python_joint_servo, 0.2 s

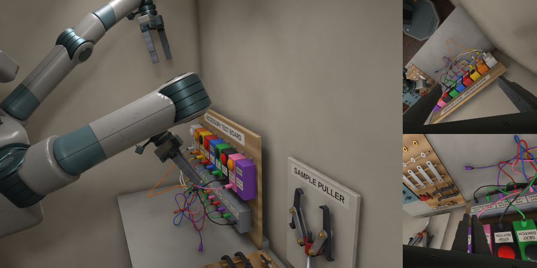R joints 119 35 -116 128 -102 96 -43, 566 -264 1110, 39 -45 -80, 76 65 0, 7. L joints 137 -16 136 26 57 111 127, 698 89 1485, 13 -19 -97, 82 57 0, 128. Torso joints 751. Base. Camera -49 -1101 1572, 59 76 -28, 78 -62 -6
right.servo_j([2.077, 0.611, -2.031, 2.227, -1.772, 1.672, -0.744])
right.gripper.move(0.007)
left.servo_j([2.391, -0.274, 2.366, 0.447, 0.998, 1.941, 2.217])
left.gripper.move(0.128)
torso.move(0.751)
base.move(0.000, 0.000, 0.000)

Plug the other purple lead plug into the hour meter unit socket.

right.servo_j([1.978, 0.502, -2.065, 2.096, -1.684, 1.721, -0.458])
right.gripper.move(0.008)
left.servo_j([2.393, -0.276, 2.365, 0.455, 0.997, 1.938, 2.213])
